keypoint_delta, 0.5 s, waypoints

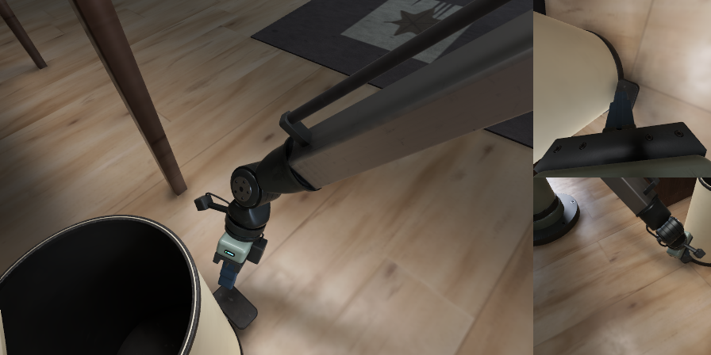R -124 590 244, -35 87 -35, 26 45 85, 0. Camera 681, -6 77 64, 100 8 0

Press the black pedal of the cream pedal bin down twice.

R548423539487480460512522541
